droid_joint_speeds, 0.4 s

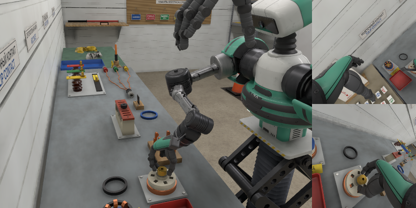R joints 81 3 -88 87 46 -115 129, 467 43 72, 0 0 -100, 63 -78 0, 35, tips 14 21 124, 24 72 125, 6 72 125, -10 43 57, -22 41 51. L joints 114 49 -45 79 77 -115 16, 480 317 526, -1 -1 -100, -98 17 0, 96, tips 15 12 123, 21 -106 124, 4 -106 125, -13 -107 122, -28 -104 102. Torso joints 255. Base. Camera 700 700 591, -28 -88 -39, -96 29 2

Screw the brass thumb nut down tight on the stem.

[0.21, 0.17, -0.21, 0.28, 0.07, 0.34, -0.26, 0.58, 0.000, 0.000, 0.000, 0.000, 0.000, 0.000, 0.000, 0.000, 0.000, 0.000, -0.007, 0.014, 0.000, -0.003, 0.012, 0.01, 0.00, 0.00, 0.00, 0.00, 0.00, 0.00, 0.00, 0.000, 0.000, 0.000, 0.000, 0.000, 0.000, 0.000, 0.000, 0.000, 0.000, 0.000, 0.000, 0.000, 0.000, 0.000, -0.001, 0.000, 0.000, 0.000]
